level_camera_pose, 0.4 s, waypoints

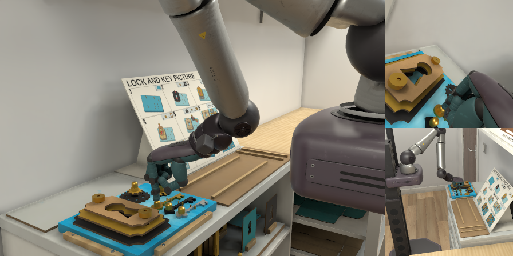R -71 300 709, -24 97 8, -92 -25 30, 0, tips 21 44 80, 17 47 124, 6 43 74, -10 40 66, -23 39 60. Base. Camera 346, 0 22 98, 100 0 0
R482575427476597508408475530000t500500500i500500500m500500500r500500500l500500500 B500500500

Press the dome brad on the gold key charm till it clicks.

R487571424477597508408476530000m500500501
